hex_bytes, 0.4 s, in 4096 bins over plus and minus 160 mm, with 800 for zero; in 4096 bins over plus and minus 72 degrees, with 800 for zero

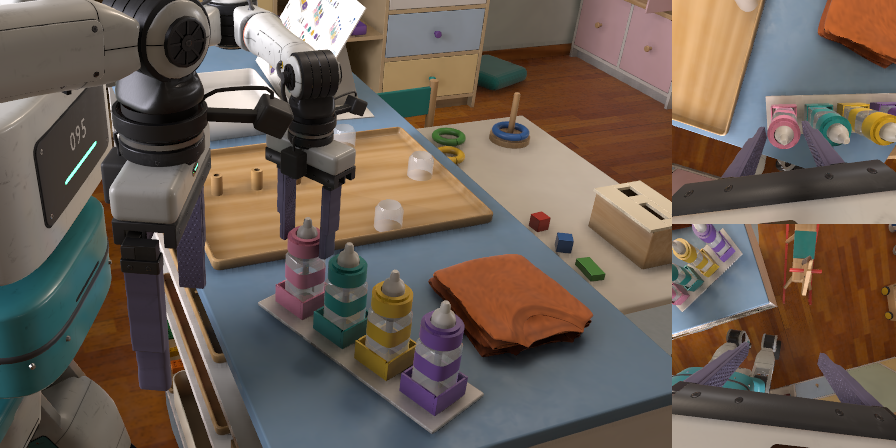R -118 437 546, 0 100 0, -6 0 -100, 128. L -12 634 997, 0 100 0, 77 0 -63, 67. Base. Camera 760, 3 52 85, 100 -5 0

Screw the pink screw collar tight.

8008008008008008000007FC7FD801800800800A58800800800
